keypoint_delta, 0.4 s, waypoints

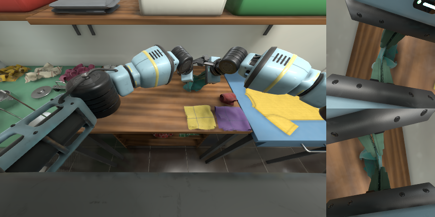R 209 384 491, -21 79 58, 0 -59 81, 2. L 155 383 493, 43 76 49, 0 54 -84, 3. Base. Head 0 54. Camera 1271, 0 81 58, 100 0 0

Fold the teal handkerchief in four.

R505525480500497504500503496 L505520485500498504500502496 B500500500 E500500
